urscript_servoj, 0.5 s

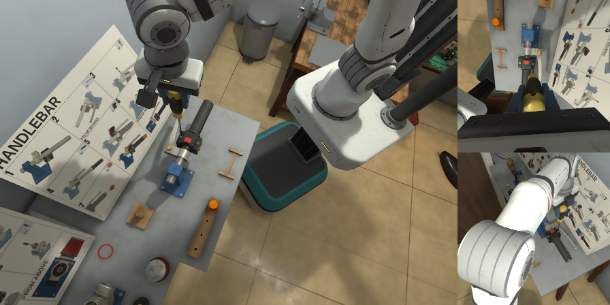R joints 12 22 93 -3 68 121, 571 -116 282, -6 -4 -100, 75 -66 -2, 31. Torso joints 497. Camera 685 174 745, -30 -26 -92, -85 52 13
servoj([0.2033, 0.3781, 1.6220, -0.0534, 1.1941, 2.1083])
rq_move(183)
set_torso([0.497])

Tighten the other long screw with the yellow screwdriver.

servoj([0.2017, 0.3561, 1.6650, -0.0571, 1.1131, 1.0705])
rq_move(255)
